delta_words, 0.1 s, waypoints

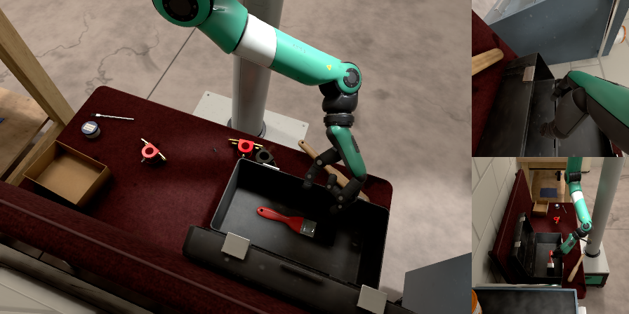R 223 682 274, -48 72 -50, 66 -8 -75, 40, tips 22 16 153, 22 100 154, 8 54 93. Camera 844, 2 88 48, 100 -2 0

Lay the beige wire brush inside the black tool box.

R right 5 up 5 away 25 ccw 17 tipleft 3 open 1t500500500i500500500m500500500
